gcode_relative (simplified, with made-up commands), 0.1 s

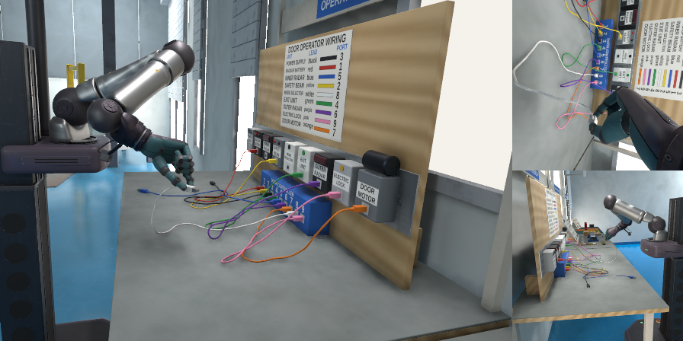R 348 -394 167, 46 -57 -68, 77 63 -1, 4, tips 15 33 124, 16 59 125, 6 45 63, -10 43 56, -22 42 50. Base. Camera 228 -1247 392, 32 93 -21, 95 -31 6

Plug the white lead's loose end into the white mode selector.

G91 G1 X15.9 Y19.7 Z5.2 A0.2 B-0.1 C4.2 S0.0
